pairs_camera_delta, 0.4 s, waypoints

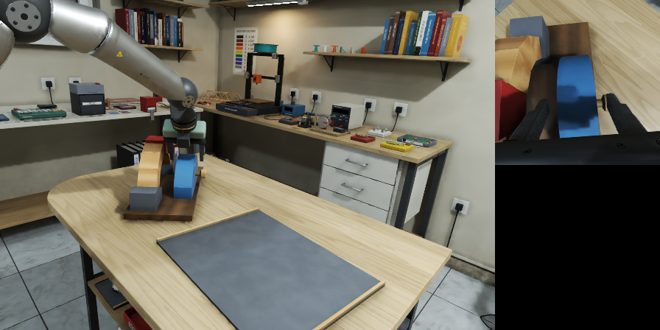R -179 -27 958, -8 66 75, 100 4 7, 75. Base. Camera 406, 6 -95 -32

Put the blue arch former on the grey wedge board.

position x=-1 y=+9 z=+9 rotation rx=+0.0 ry=+0.1 rz=-0.1 | base forward=+0 left=+0 turn_left=+0.0
